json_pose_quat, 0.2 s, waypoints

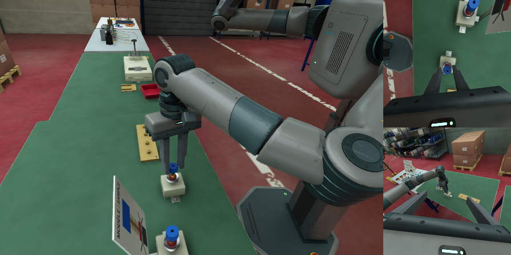R 467 -24 466, 47 71 -53, 66 -68 -33, 128. L 650 316 89, 0 0 -100, 85 52 0, 34. Camera 632 749 496, -5 -84 -54, -100 1 6
{"right": {"position": [0.467, -0.024, 0.466], "rotation": [0.310, -0.836, -0.255, -0.375], "gripper": 0.128}, "left": {"position": [0.650, 0.316, 0.089], "rotation": [0.002, -0.490, -0.871, -0.001], "gripper": 0.034}}

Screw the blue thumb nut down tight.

{"left": {"position": [0.649, 0.317, 0.089], "rotation": [0.002, -0.487, -0.873, -0.002]}}
